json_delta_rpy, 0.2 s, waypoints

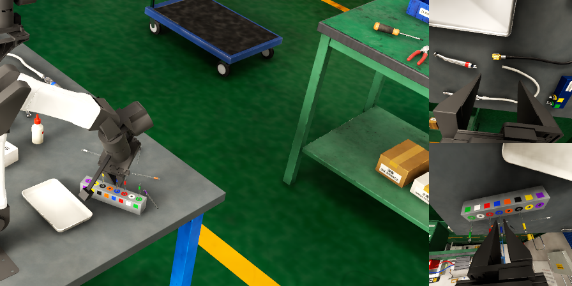R 401 -330 64, 45 23 -86, -46 89 0, 13. L 397 295 109, -4 -3 -100, 0 100 -3, 75. Camera -412 -1332 1148, 61 54 -58, 73 -67 14

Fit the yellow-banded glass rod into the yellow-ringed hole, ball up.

{"right": {"position": {"x": -2.0, "y": 0.4, "z": 2.5}, "rotation": {"roll": 0.1, "pitch": 0.7, "yaw": 0.0}}, "left": {"position": {"x": 0.0, "y": -0.1, "z": 0.0}}}
